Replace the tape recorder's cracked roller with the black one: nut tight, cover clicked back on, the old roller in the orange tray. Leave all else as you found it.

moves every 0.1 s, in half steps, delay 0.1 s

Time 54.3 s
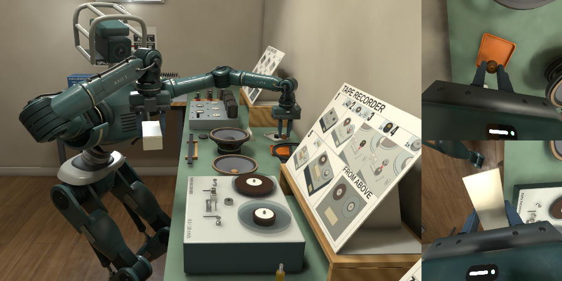C521 R460590482500600500598500521051e410562433 L579627588500600500400500496024e514571626

L492548492499500502500
L494562493
L497560497
L498546499
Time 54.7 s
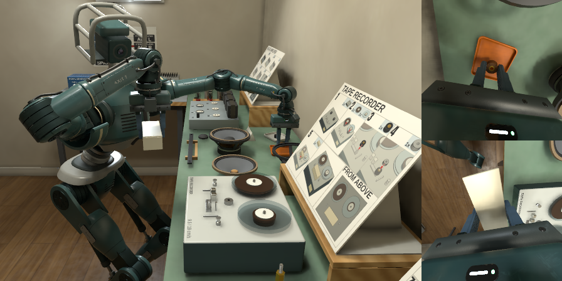C521 R460590482500600500598500521051e410562433 L578639587499600500400499496024e515576626

L498530499
hold
L500508500
hold
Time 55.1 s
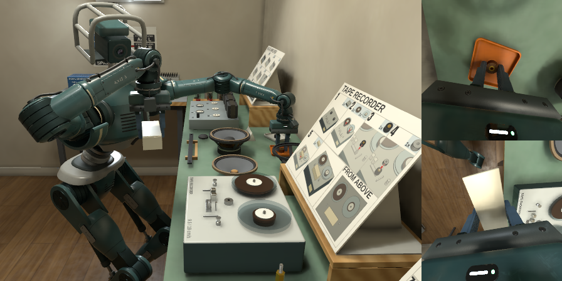C521 R459590482500600500598500521051e410561433 L578642587500600500400500495024e515577627

hold
L500502500500500500500
hold
hold
hold
L500500500
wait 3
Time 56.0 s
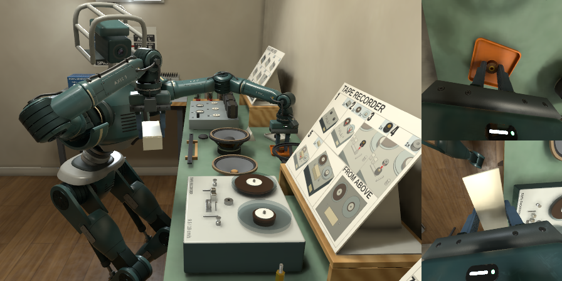C521 R460590482500600500598500521051e410562433 L578642587500600500400500495024e515577627

L500500500500500500518
hold
hold
hold
L500496500
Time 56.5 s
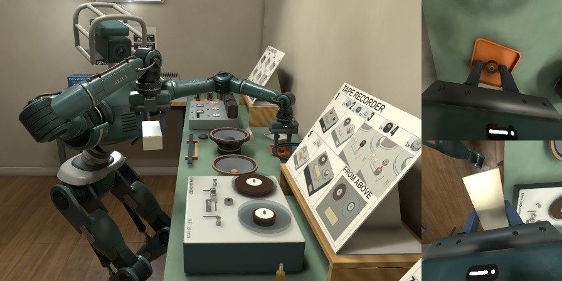C521 R460590482500600500598500521051e410562433 L578642587500600500400500495042e515577627

L500478500
L500458500
L500440504
L502432512
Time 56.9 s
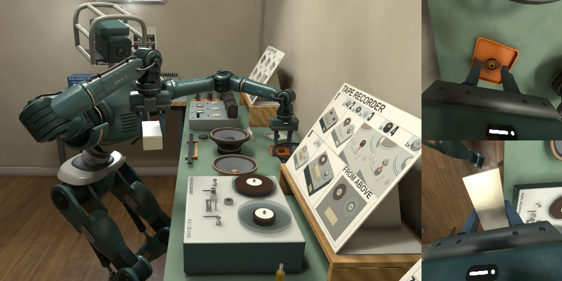C521 R460590482500600500598500521051e410562433 L578636587500600500400500495042e514574627

L503446529
L502466546
L503484569
L505498585
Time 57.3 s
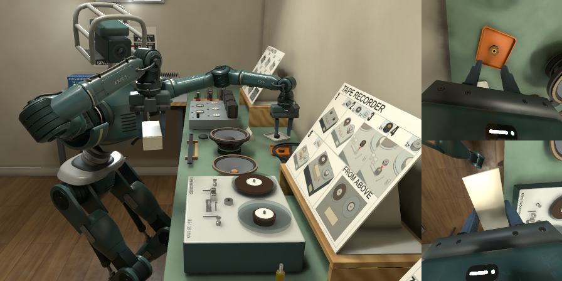C521 R460590482500600500598500521051e410562433 L579625595500600500400500495042e512571632

L507506595
L507506599
L506506598500502500500
L505508594
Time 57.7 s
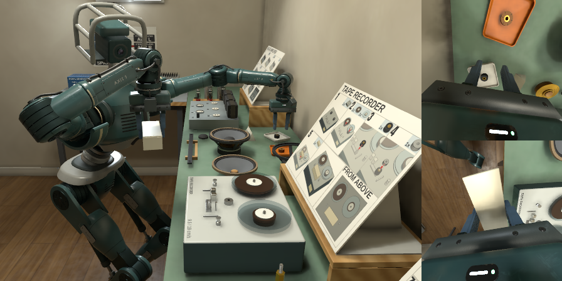C521 R460590482500600500598500521051e410562433 L580626616500600500400500496042e509573642

L504514576
L504518556
L503520534
L501520513
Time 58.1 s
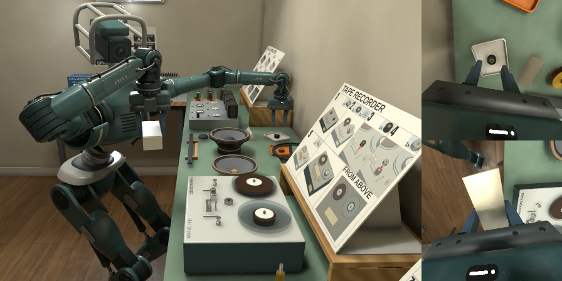C521 R460590482500600500598500521051e410562433 L582629631500600500400500496042e508575646

L501514503
L500510500
hold
hold
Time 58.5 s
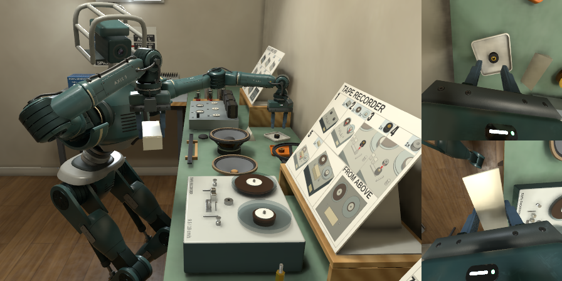C521 R460590482500600500598500521051e410562433 L582632632500600500400500496042e507576646

hold
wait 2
L498522495500500500497
L495544491e501506503
L496548494e504512502
